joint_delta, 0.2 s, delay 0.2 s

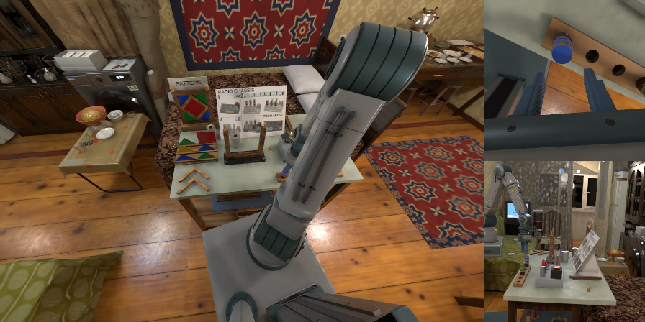R joints 52 22 12 135 -11 24 -51, 322 -235 127, 0 0 -100, 34 -94 1, 45. Torso joints 544. Base. Camera -7 126 766, 56 -19 -81, -33 -95 0

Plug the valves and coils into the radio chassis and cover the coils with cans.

R479531486497488473519500 B500500500
